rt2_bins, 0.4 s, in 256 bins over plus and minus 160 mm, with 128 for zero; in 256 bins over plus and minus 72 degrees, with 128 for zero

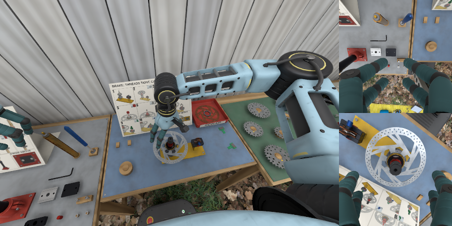R 386 -61 959, 0 0 -100, -54 84 0, 112, tips 19 -65 131, 19 66 132, -19 65 132, -19 -65 132. L 369 352 1098, 0 0 -100, 0 -100 0, 24, tips 19 20 131, 19 -20 131, -19 -20 131, -19 20 131. Base. Camera 129 -15 1381, 64 -14 -76, -21 -98 0

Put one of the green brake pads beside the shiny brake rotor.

0 138 89 131 128 128 120 58 128 142 128 128 115 128 128 117 128 128 140 128 128 128 128 128 128 128 201 128 128 128 128 128 128 128 128 128 128 128 128 128 128 128
